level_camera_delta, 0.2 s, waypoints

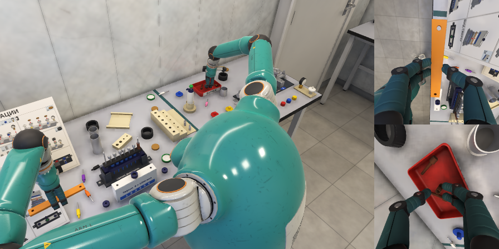R 154 880 1325, -6 95 31, 10 31 -95, 21, tips 0 -19 145, 12 19 147, -12 19 146. L -355 731 456, 0 100 -1, -60 1 80, 17, tips 0 17 145, 12 -16 146, -12 -16 146. Base. Camera 924, 3 67 74, 100 -4 0

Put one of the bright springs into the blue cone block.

R498475491500500500502t500499500i500500500m500500500 L500499500500500500485t500484493i500511496m500512496 B500500500
